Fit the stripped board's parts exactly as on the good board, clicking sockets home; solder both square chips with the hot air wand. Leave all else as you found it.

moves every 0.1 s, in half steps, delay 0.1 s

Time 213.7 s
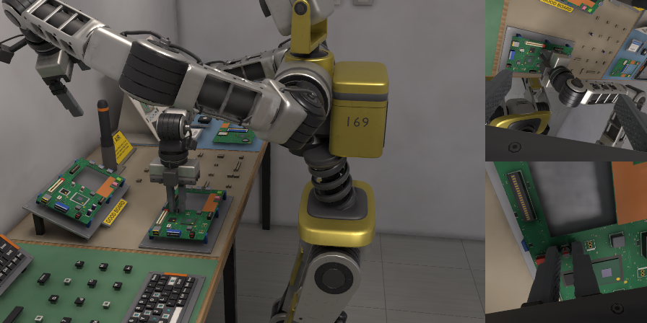C524 R462670560500600500598500482016e478610629 L424583525518583552498447585110e471556457

R496474538500516500500
R494484574500532500500
R491494606500546500500
R487500626498554500500
R488502634500558500500
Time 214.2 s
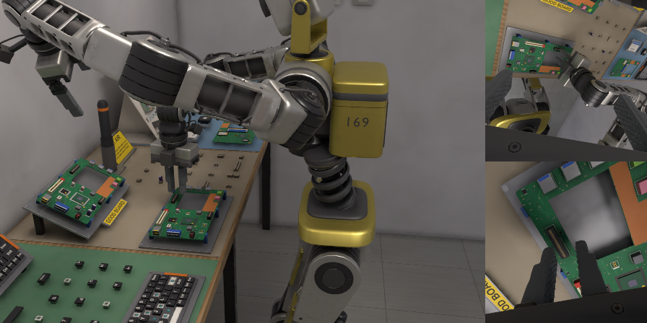C524 R460665578500600500590500457022e484606643 L424583525518583552498447585110e471556457

R487502638500560498500
R487500638500560498500
R487500638502558500500
R488500636502558500500
R488500636500560500500
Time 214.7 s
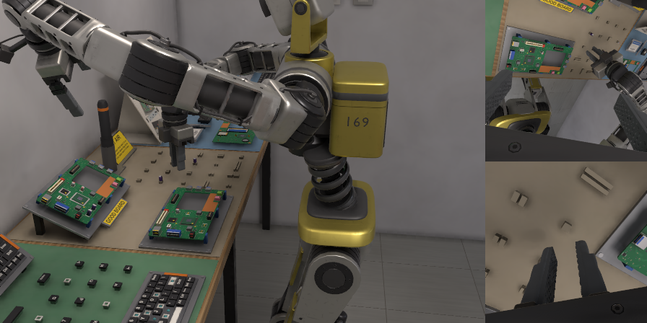C524 R457665615500600500554500416022e504603665 L424583525518583552498447585110e471556457

R485502637500560500500
R487508638502558500500e550482527
R488514634502556500500
R488520622500552500500
R491526604500546500500
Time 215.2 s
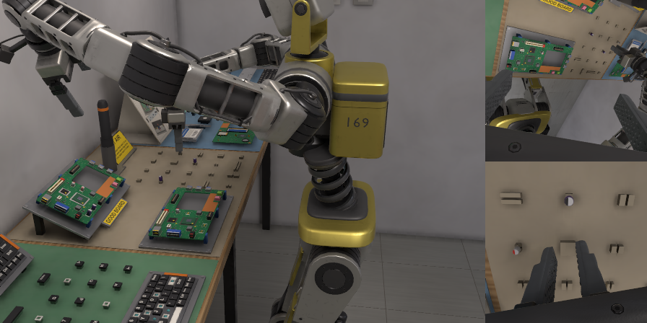C524 R453667651500600500502500400022e520600674 L424583525518583552498447585110e471556457

R492522570502530500500
R496514536502514500500
R498506512
R500502502500502500500
R500500500
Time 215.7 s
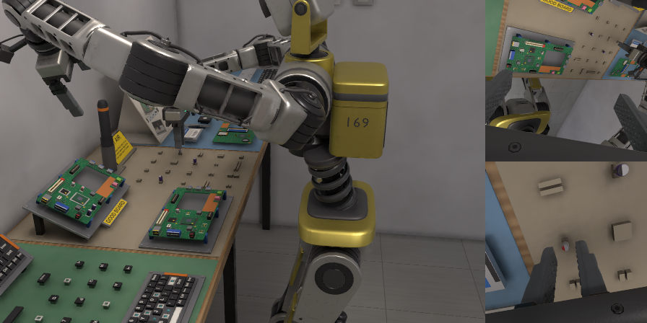C524 R452671664500600500483500401022e522600675 L424583525518583552498447585110e471556457

hold
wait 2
R500510500
R498520502
R500522502
R500518500
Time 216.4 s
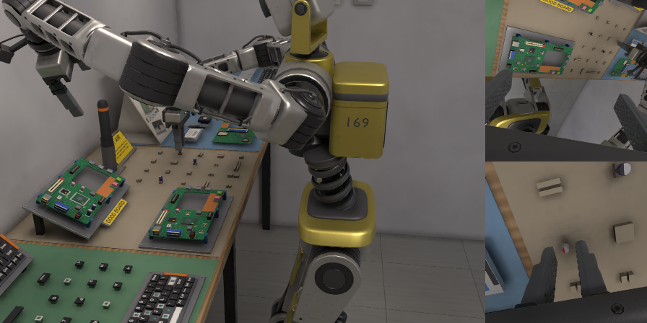C524 R452673664500600500483500402022e521601674 L424583525518583552498447585110e471556457

R500512498
hold
R500502500
R500500500500500500485
hold
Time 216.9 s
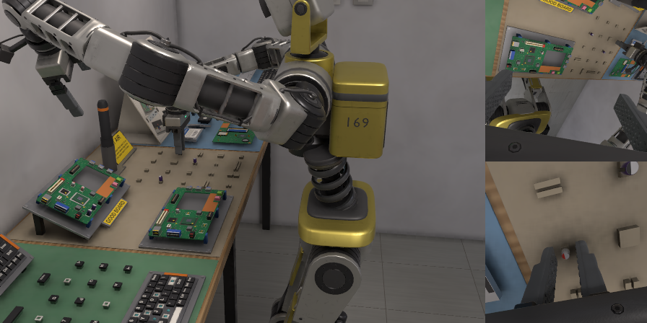C524 R452676664500600500483500402022e521602674 L424583525518583552498447585110e471556457

hold
hold
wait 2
R500490500
R500478498500498500500
R502456490500490500500
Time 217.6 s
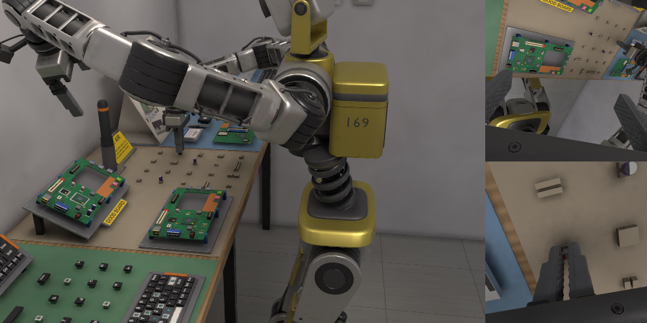C524 R452675664500600500483500401007e521602674 L424583525518583552498447585110e471556457

R504442476500480500500
R508448453500460500500
R510468429500440500500
R512486413500424500500
R514496403500418500500e479498492
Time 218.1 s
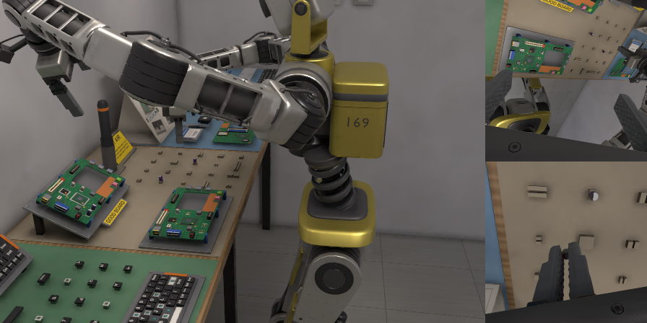C524 R454663652500600500519500402007e522599675 L424583525518583552498447585110e471556457

R517500399500416500500
R514500401500414500500
R516500401500416498500
R516500401498416498500
R514500401498416500500
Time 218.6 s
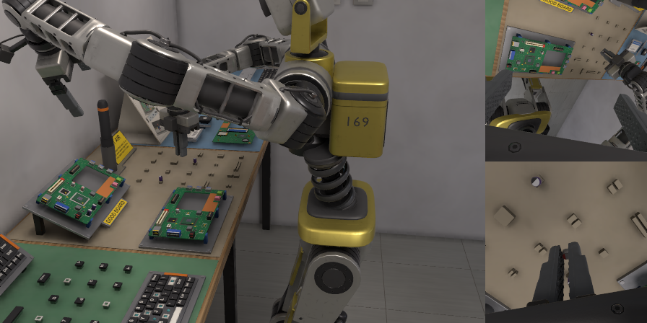C524 R458663625500600501583500444007e514600672 L424583525518583552498448585110e471555457

R514500401498416500500
R514500401500416500500e441504462
R514500401500416500500e438502455
R514500401500416500500
R516500401498414500500
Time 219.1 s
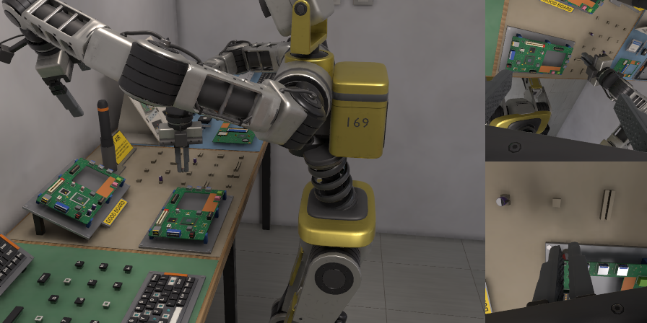C524 R462663599500600500598500519007e499602662 L424583525518583552498448585110e471556457

R516500401498414500500
R514500401500416500500
R514500401500416500500
R516500403500418500500
R514500413498426500500
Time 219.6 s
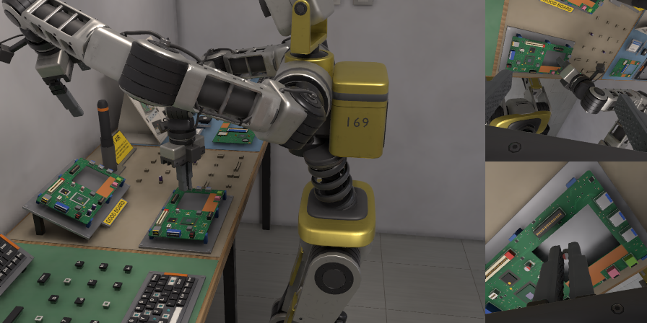C524 R466663572500600500555500583007e484603644 L424583525518584552498448585110e471556457

R510502427498438500500
R506506452500458500500
R504508476500478500500
R501504492
R500502498
